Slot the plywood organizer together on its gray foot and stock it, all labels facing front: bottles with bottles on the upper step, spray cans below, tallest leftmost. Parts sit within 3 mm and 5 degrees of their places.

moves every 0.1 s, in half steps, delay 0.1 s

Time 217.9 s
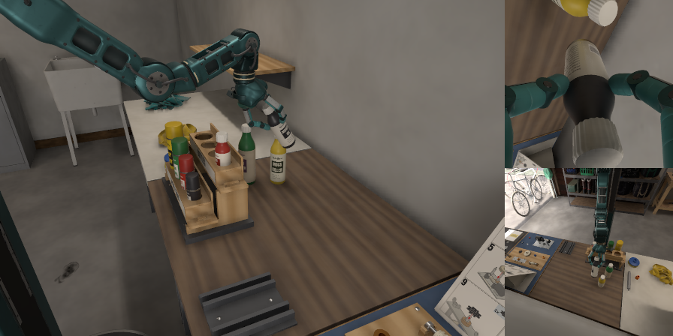C528 R512589491560577521575437521041t500471651i525514651m475515651e440547447

B453500500
B464500500
B478500500
hold
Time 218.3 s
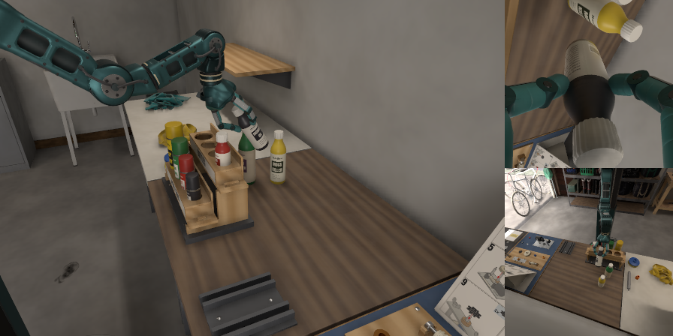C528 R493588486560577522574436521041t500471651i525514651m475515651e420547441

hold
hold
hold
hold
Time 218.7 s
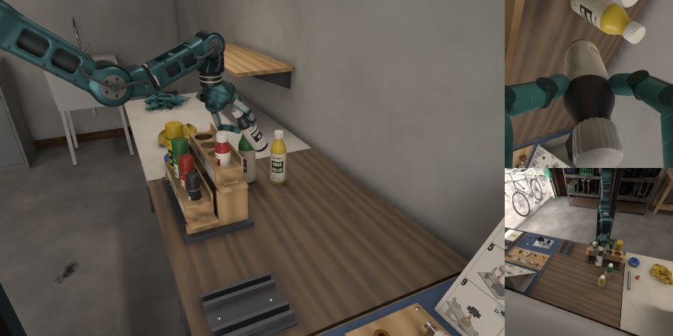C528 R494589486559578521575437521041t500471651i525514651m475515651e419547441

hold
R496494501507514503500
R499494504512532510500
R497488505517548515500
